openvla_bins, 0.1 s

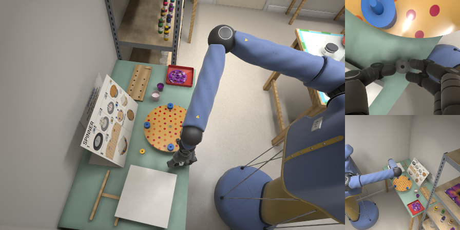R 47 264 1111, -7 52 85, 94 -25 23, 22, tips 0 -24 158, 15 22 160, -15 17 160. Base. Camera 1114, 6 -52 -85

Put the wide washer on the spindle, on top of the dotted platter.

126 118 122 128 128 128 11 128 128 128 128 128 128 128 128 128 128 128 128
